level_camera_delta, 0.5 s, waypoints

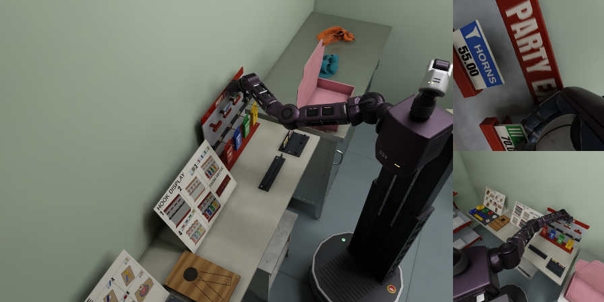R -30 1203 1423, 16 89 44, -92 -2 38, 0, tips 12 34 105, 20 46 105, 6 45 106, -8 36 47, -18 35 42. Base. Camera 1527, -5 75 66, 100 6 0

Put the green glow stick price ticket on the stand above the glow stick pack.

R501499500500500500510t500493500i501507500m500507500r500499501l501499501 B500500500
